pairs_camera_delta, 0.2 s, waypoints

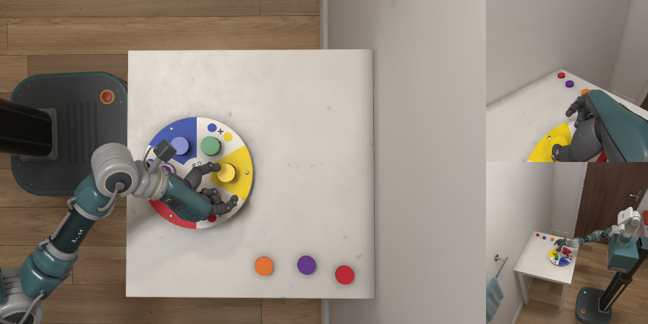R -36 43 960, 59 -29 76, 49 87 -5, 34, tips 15 13 124, 15 80 125, 6 44 74, -10 41 64, -21 39 59. Camera 1052, -3 -3 -100

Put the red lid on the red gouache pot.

position x=+77 y=+62 z=-4 rotation rx=+0.3 ry=+1.0 rz=+1.9 grip=-1 thumb thumb_x=+0 thumb_y=+0 thumb_z=+0 index index_x=+0 index_y=+0 index_z=+0 middle middle_x=+0 middle_y=+0 middle_z=+0 ring ring_x=+0 ring_y=-1 ring_z=+1 little little_x=+0 little_y=+0 little_z=+0
